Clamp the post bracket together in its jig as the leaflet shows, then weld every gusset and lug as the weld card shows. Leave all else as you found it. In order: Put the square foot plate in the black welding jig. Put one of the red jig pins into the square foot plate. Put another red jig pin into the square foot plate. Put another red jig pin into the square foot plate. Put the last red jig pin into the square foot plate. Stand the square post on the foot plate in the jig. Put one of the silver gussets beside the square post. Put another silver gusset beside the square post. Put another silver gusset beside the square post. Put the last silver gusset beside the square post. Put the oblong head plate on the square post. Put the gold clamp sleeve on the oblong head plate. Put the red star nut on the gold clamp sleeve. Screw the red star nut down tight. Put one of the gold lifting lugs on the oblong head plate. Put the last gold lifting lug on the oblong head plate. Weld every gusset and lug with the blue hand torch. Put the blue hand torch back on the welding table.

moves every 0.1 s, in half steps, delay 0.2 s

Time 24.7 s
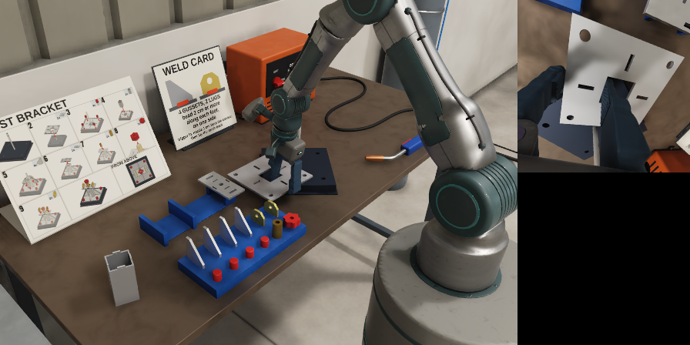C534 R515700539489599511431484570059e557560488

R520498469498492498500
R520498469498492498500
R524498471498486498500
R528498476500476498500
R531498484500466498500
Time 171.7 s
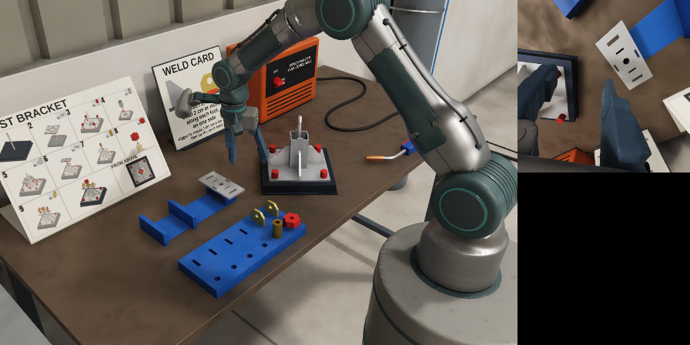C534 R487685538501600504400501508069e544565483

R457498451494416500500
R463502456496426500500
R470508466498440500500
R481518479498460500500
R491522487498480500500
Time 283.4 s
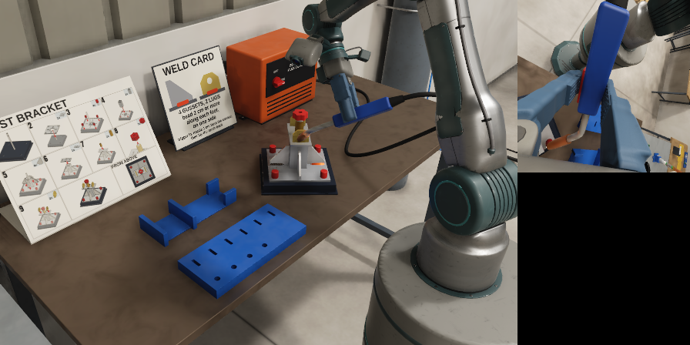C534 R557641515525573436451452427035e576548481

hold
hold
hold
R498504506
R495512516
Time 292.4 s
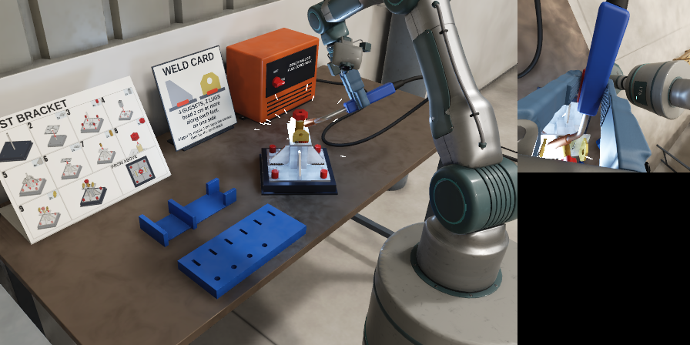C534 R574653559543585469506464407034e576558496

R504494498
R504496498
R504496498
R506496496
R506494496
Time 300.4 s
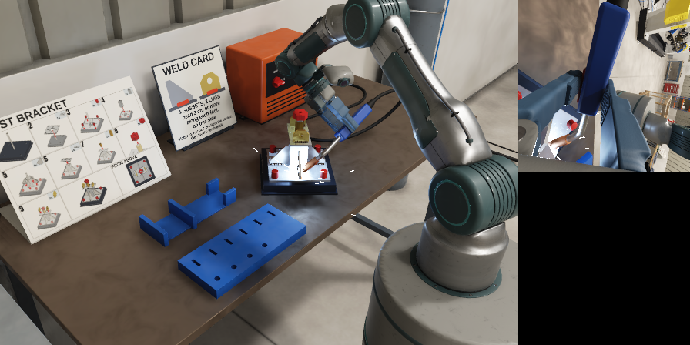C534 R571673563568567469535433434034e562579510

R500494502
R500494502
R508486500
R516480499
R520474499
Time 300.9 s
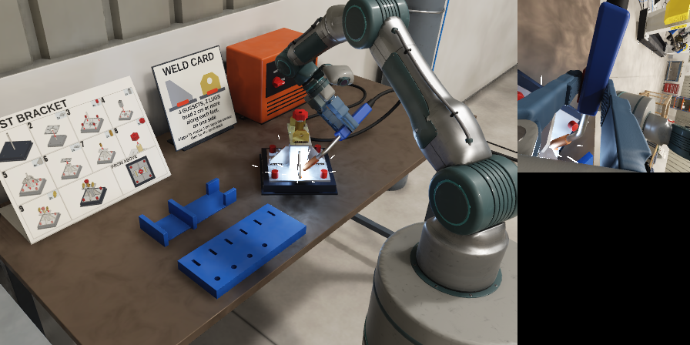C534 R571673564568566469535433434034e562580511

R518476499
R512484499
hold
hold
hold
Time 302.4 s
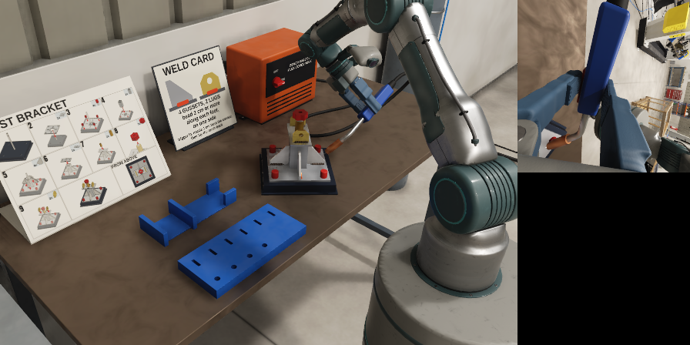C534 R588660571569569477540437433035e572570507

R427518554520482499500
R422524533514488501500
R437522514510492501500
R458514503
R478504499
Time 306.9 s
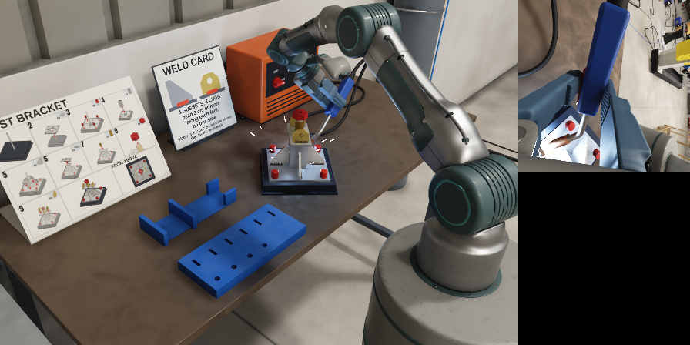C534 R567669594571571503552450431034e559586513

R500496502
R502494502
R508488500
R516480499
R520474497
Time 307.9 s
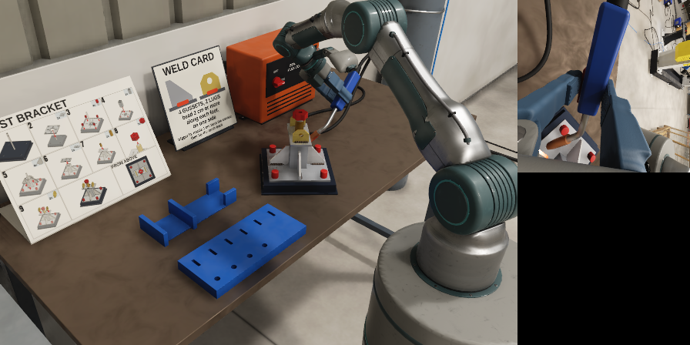C534 R571665596571571503553451431034e562584513

hold
hold
R514486495502500504500
R532482494504502508500
R563484490503504516500
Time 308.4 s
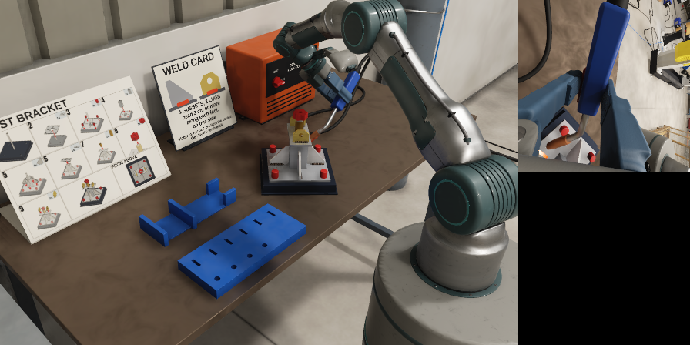C534 R571665596571571503552450431034e562584513

R585496487503506524500
R599510486504506532500
R603522486504506534500
R599534488502504534500
R595544490502504536500
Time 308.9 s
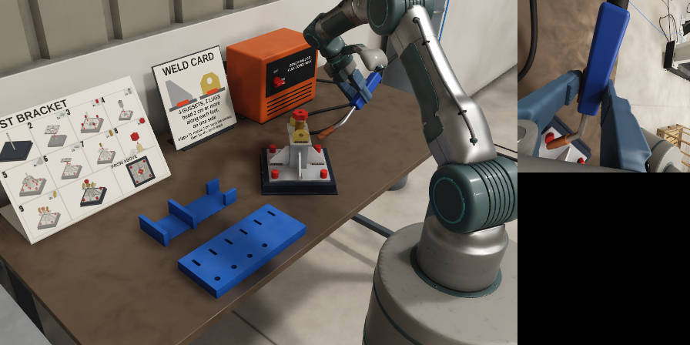C534 R588665594558582503558461428034e575571509

R591552491502502536500
R587556493502502536500
R580562495502500534500
R576568497502500534500
R564572498500498532500
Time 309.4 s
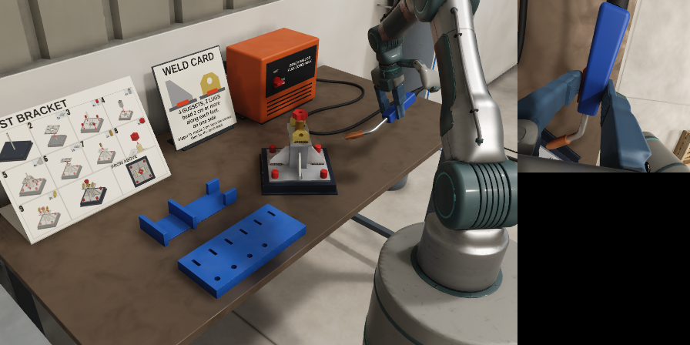C534 R612678592528596502566482427034e597567509

R552572499500498526500
R534568500501498516500
R518558499501500510500
R506546498502500504500
R502536496
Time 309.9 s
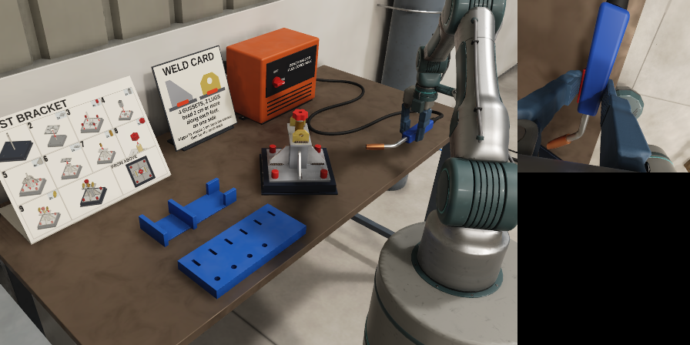C534 R627696592503600501569499428034e613576516

R498522496
R498510498
hold
hold
hold
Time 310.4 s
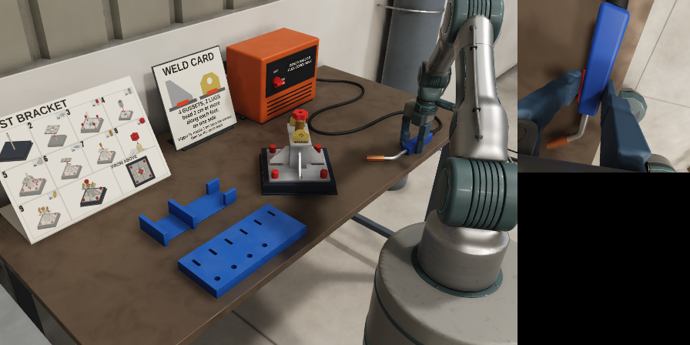C534 R629708592501600502569501428034e615581519

R500500496500500500519
hold
hold
hold
R500498496
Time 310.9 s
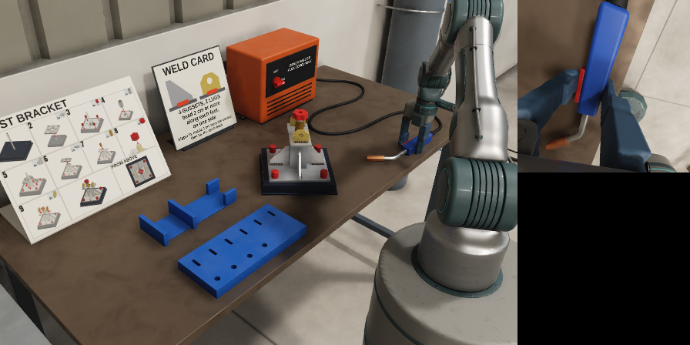C534 R629708592500600501569501428049e615582519

R504498492
R507498490
hold
hold
hold
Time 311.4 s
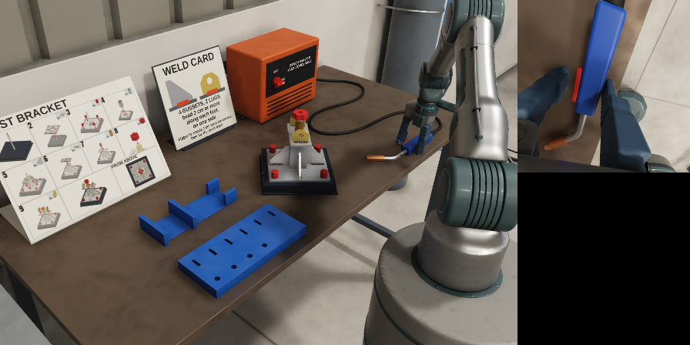C534 R630708592500600502569501428054e615581519

R498488498
R498474498
R498454498
R500438498
R500428496
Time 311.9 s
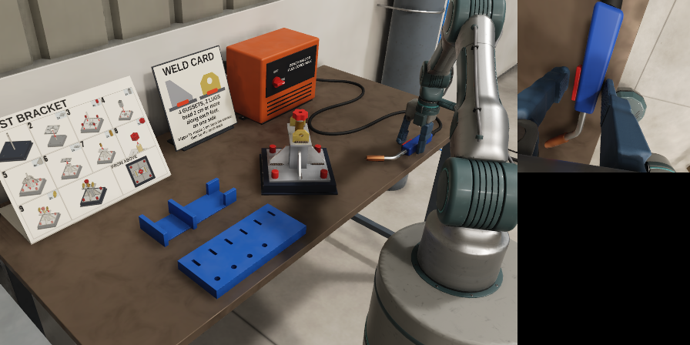C534 R630706591500600502569501428054e615580518

R498422492
R495420482
R494420472
R494424462
R494430460
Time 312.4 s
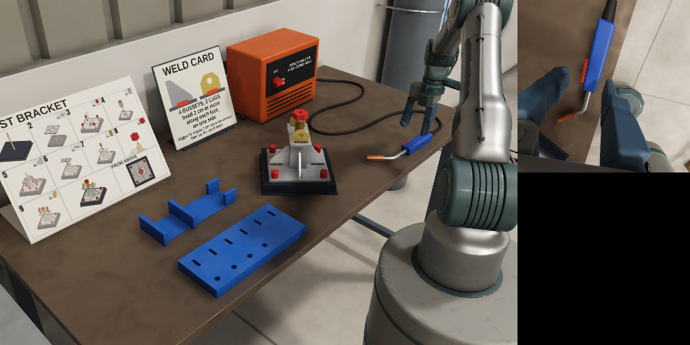C534 R630690590501600502569501428054e614570511

R496448466
R495466478
R497482490
hold
hold
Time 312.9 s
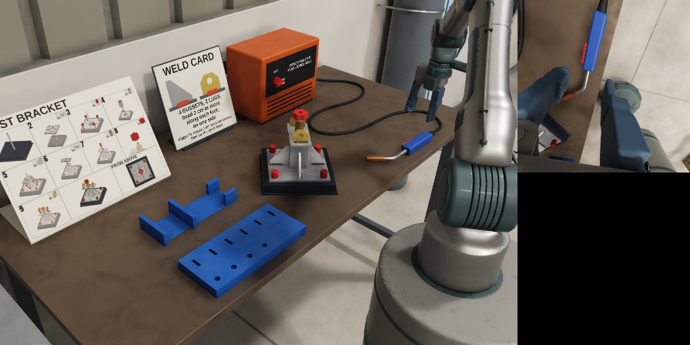C534 R628674582501600502569501428054e612559501

R500498496
hold
hold
R498496496
hold
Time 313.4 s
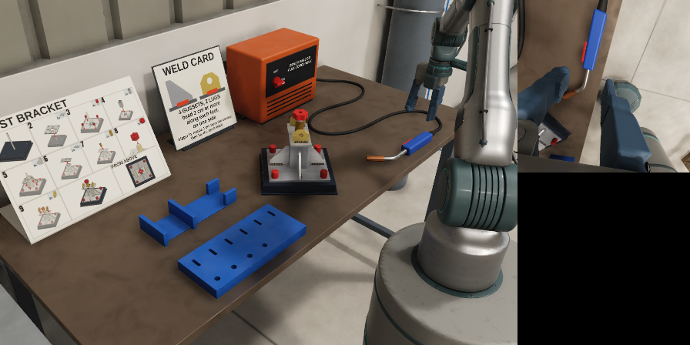C534 R628673582501600502569501428054e612559500

hold
hold
hold
hold
hold
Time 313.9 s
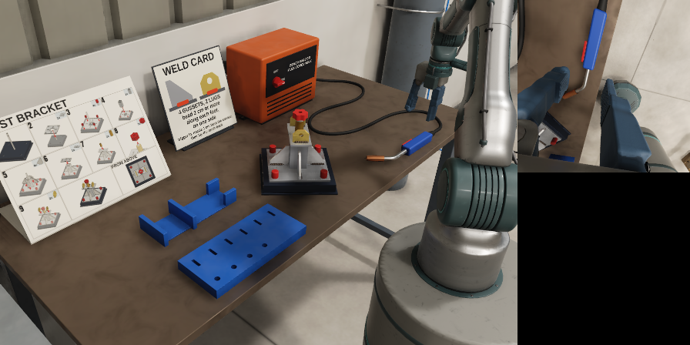C534 R628673581501600502569501428054e612559500

hold
hold
hold
hold
hold
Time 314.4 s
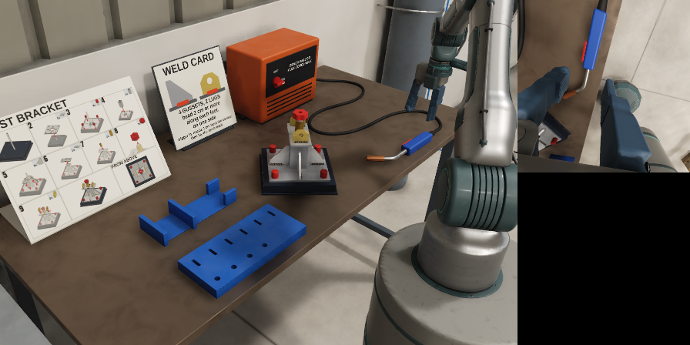C534 R628673581501600502569501428054e612559500

hold
hold
hold
hold
hold
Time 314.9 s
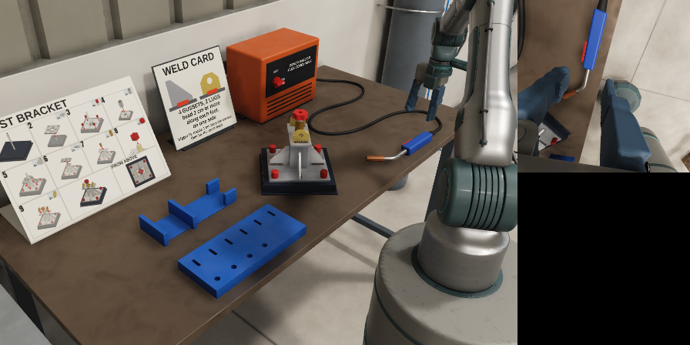C534 R628673581501600502569501428054e612559500

done
